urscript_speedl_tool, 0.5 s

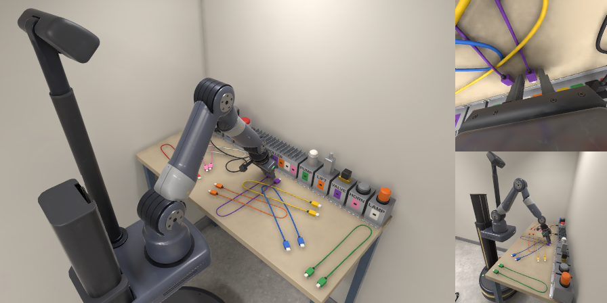R 153 923 1059, 32 91 27, -65 0 76, 32. Base. Camera 939, -2 60 80, 100 3 0

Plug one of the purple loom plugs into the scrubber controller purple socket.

speedl(in_tool([0.000, -0.001, 0.000, 0.00, 0.00, 0.00]), a=5)
rq_move(255)
set_base([0.000, 0.000, 0.000])
